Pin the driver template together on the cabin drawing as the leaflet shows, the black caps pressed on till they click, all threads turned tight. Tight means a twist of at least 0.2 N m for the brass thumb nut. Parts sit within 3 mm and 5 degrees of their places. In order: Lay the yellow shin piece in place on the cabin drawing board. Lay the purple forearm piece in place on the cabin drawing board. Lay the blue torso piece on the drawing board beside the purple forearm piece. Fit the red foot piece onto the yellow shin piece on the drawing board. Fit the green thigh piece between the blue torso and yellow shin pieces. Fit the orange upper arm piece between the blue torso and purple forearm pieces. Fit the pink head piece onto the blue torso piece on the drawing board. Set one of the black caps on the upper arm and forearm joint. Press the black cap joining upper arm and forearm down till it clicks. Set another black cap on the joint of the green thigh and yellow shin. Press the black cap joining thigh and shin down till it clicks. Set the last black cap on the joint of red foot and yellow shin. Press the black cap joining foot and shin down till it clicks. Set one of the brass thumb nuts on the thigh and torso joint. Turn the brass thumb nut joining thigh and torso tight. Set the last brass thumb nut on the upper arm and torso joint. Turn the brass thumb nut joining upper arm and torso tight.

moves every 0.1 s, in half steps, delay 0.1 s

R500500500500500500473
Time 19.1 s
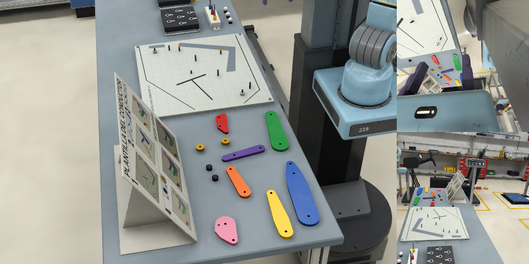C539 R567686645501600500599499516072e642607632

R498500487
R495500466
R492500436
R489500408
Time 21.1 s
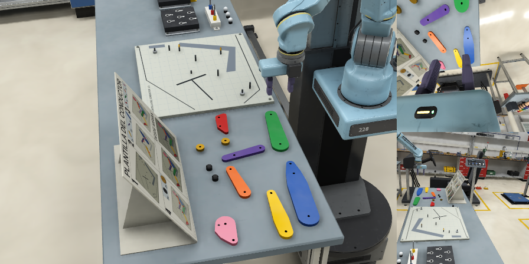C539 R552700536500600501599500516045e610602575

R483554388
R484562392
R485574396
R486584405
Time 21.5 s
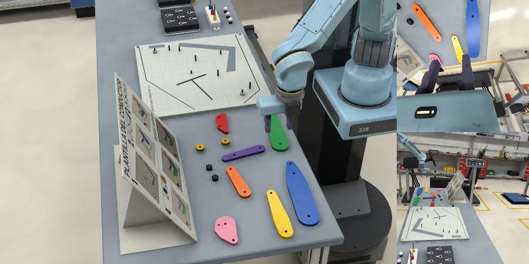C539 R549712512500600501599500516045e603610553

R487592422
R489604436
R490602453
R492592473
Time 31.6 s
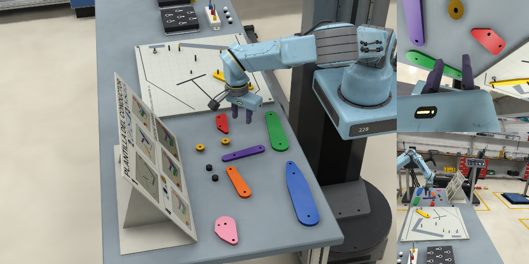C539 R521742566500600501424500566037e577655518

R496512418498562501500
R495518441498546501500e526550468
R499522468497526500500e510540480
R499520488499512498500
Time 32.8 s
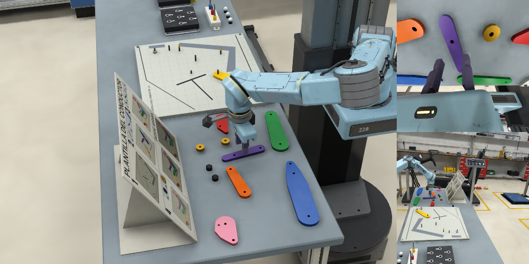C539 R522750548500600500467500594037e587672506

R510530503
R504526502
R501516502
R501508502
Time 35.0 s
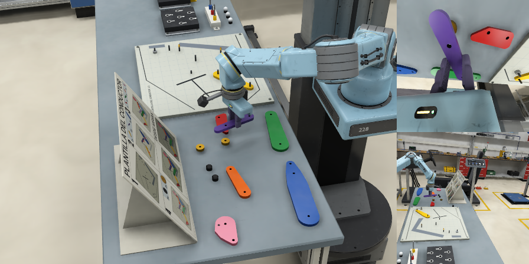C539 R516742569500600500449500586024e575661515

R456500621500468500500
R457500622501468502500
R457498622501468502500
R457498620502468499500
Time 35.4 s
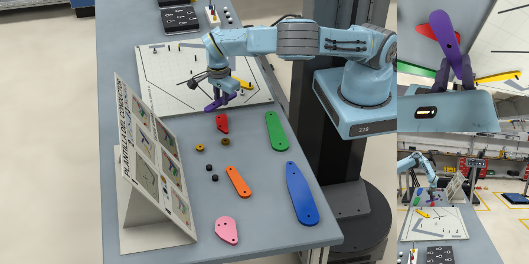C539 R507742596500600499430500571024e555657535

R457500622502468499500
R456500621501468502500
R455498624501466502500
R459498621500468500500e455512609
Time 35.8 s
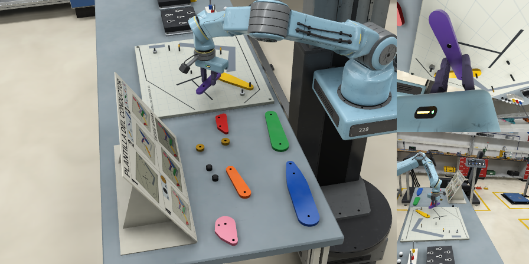C539 R497742623500600500414500552024e540656558

R459500621500468500500e459520608
R457500620501468502500
R463504603501472502500
R471508584500478500500
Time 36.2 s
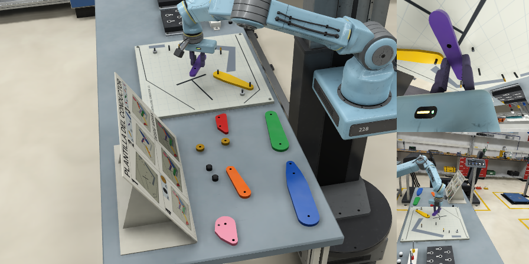C539 R489742649500600500404500530024e531659583

R479516558500486500500
R489518528501492502500
R494514509501496502500
hold
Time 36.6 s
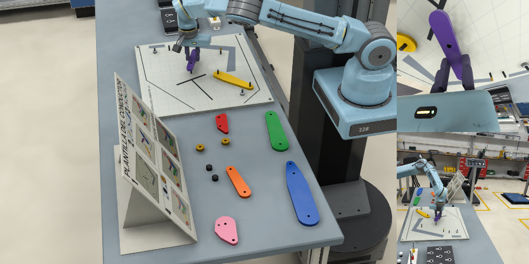C539 R485746659500600500402500520024e528664596

hold
hold
hold
R500502500
R500506500500502497500
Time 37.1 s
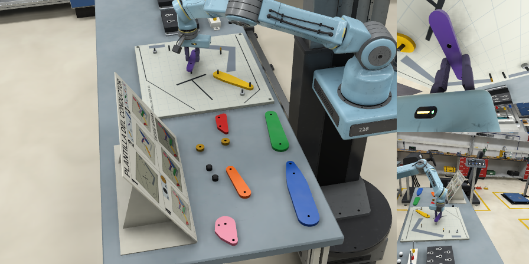C539 R485746660500600500402500520024e528665597

R500508500
R500508500
R500510500
R499510498
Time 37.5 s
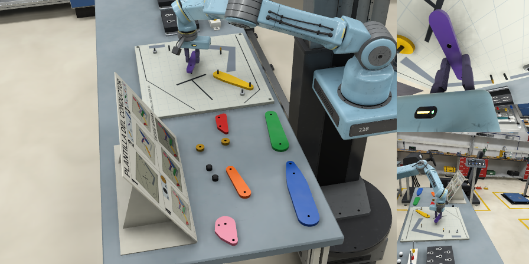C539 R485748660501600500402501521024e528666597

R500510500
R499512498
R499514498
R500510497
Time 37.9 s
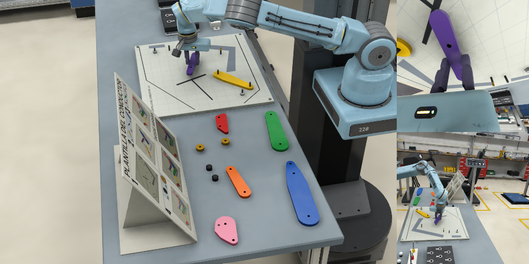C539 R484750660501600500402501520024e527667597

R500508497
R500510497
R499510498
R499510498
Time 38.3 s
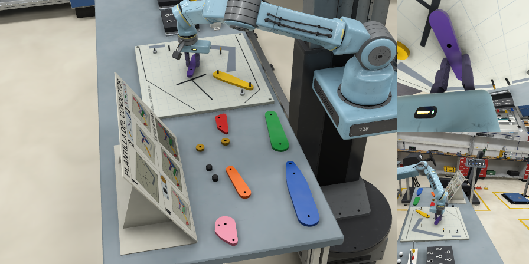C539 R485752660501600501402501520024e527668597

R500510497
R500510497
hold
hold
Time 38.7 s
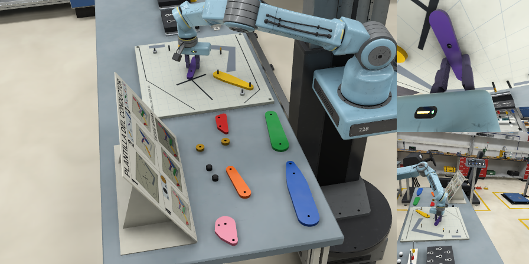C539 R485754660501600500402501520024e526670597

hold
R500502497500500500510
R500502497500500500508
hold
hold
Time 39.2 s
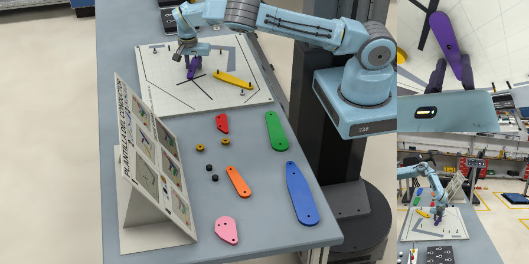C539 R484754660501600500402501520034e526670597

R500498500
R498494501
R498480501
R498462501
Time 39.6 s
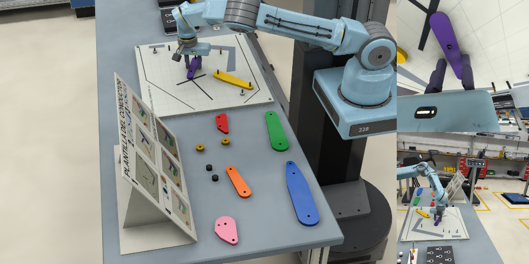C539 R484754659501600500402501520032e526670597

R504452489
R513454470500498500500
R523466440500496500536
R535480411500496500500e525458416
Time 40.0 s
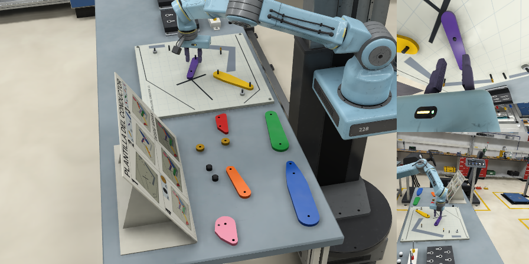C539 R485745657501600500402501520032e529663594

R544492389500494500500e531460402
R547498382500494500500e537462400
R548500381499494498500e544464402
R550502380499494498500e549468406
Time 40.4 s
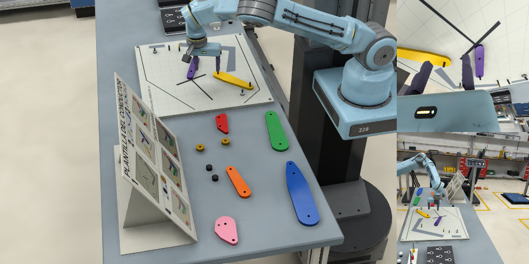C539 R494742635501600500401501516068e536654574

R548502381500494500500
R548500381500494500500
R549500378499494498500
R549500378499494498500
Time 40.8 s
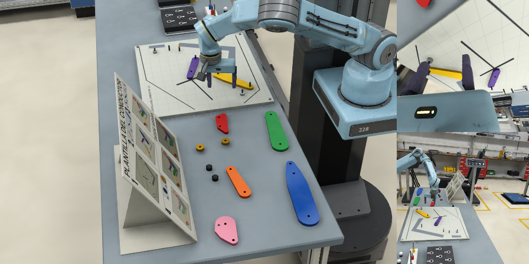C539 R505742609501600500401500511068e548647554

R549502378500494500500
R548500381500494500500e577492422
R548500381499494498500e581496424
R548500384499494498500
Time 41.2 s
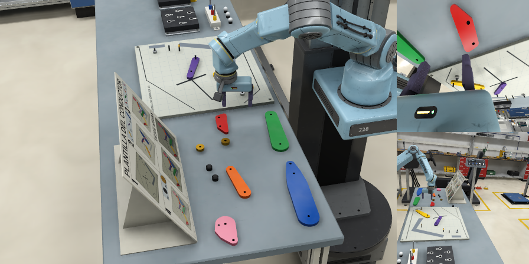C539 R515742582501600500400501507068e564643536

R548500381500494500500
R549500378500494500500
R550502380500494500500
R548500381498494501500
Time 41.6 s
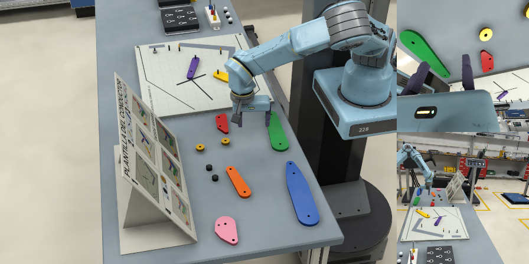C539 R526742556501600501400501502068e583643522

R550500377497494500500
R549500383499494498500
R548500384500494500500e581522464
R548500381500494500500
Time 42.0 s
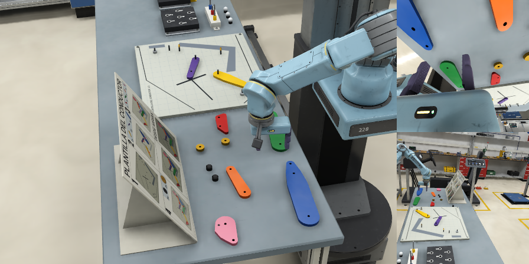C539 R536742530501600500400501498068e602645514

R548500381500494500500
R548500381500494500500
R547504390498494501500
R541510404497494500500
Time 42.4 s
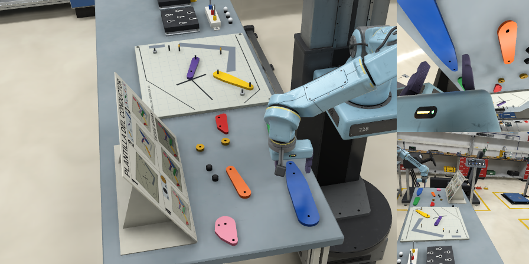C539 R547742504500600501400500494068e618650508

R528516431499496498500
R514522459
R505522484
R502510496
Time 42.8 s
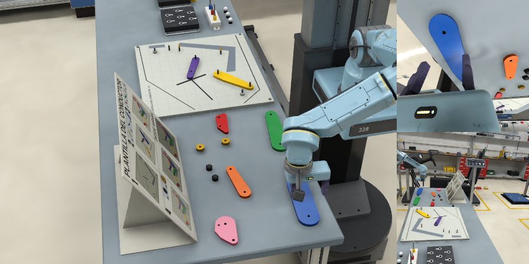C539 R553745488500600500400500491068e624656504

R500502500
hold
hold
R499512508
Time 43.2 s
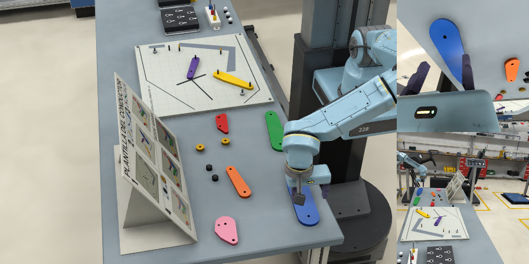C539 R553747487500600500400500491068e624657504

R498526517
R496534521
R496534518
R498532511500502500500e500524490
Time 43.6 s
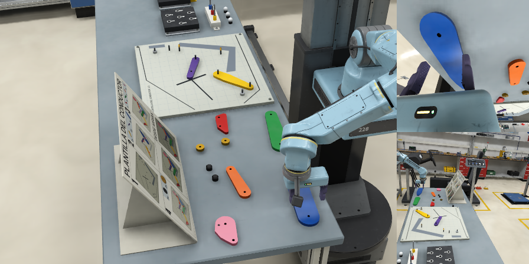C539 R553752491500600500400500491068e623659503

R499526506
R501516502
R498508501
R500504500
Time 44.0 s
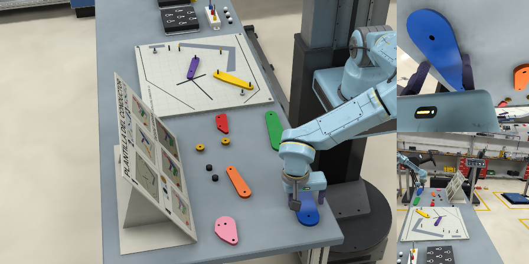C539 R552757492500600500400500492068e622663501

hold
R500500500500500500460
R500500500500500500460
R500500500500500500460
R500500500500500500460
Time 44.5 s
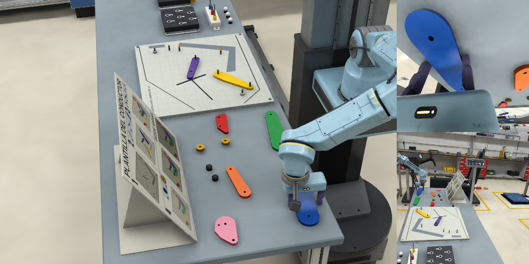C539 R552757492500600500400500492061e622663501

R500500500500500500490
R500500500500500500490
R500500500500500500490
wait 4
R500478500
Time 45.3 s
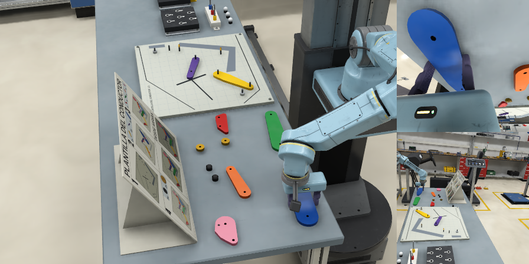C539 R552757492500600500400500492055e622663501

R498456504
R494438522500496500500
R486436545501490502500
R477450580500484500500
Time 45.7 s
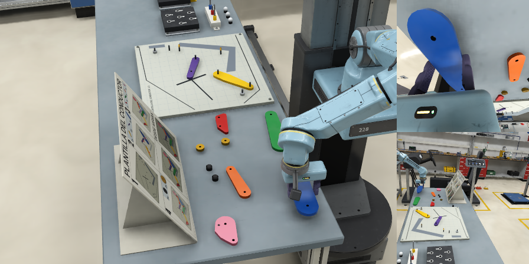C539 R552748495500600500401500490055e622657504

R469470606500480500500
R467488615500478500500
R466498618501478502500
R465500619503478500500
